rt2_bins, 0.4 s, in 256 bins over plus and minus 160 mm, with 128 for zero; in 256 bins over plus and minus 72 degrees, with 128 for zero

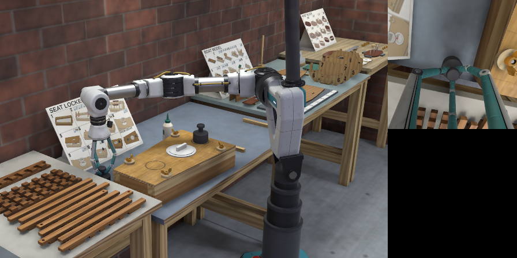R 738 -81 65, -1 0 -100, -49 87 1, 15, tips 0 -13 199, 12 8 200, -12 7 200. Base. Camera 671 1744 971, -15 -92 -37, -99 16 1

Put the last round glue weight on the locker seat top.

0 128 128 179 128 128 128 236 128 132 126 123 124 125 134 125 125 128 128 128
